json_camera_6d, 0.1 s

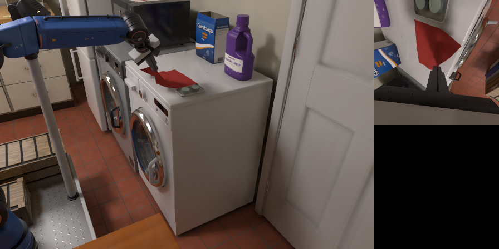R -148 -258 1314, 17 34 93, -75 66 -11, 2. Camera 664, 0 -85 -53
{"arm": {"position": [-0.148, -0.258, 1.314], "rotation": [0.644, 0.673, -0.363, -0.747, 0.656, -0.109], "gripper": 0.002}}

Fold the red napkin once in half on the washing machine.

{"arm": {"position": [-0.119, -0.281, 1.319], "rotation": [0.586, 0.723, -0.367, -0.809, 0.548, -0.213], "gripper": 0.000}}
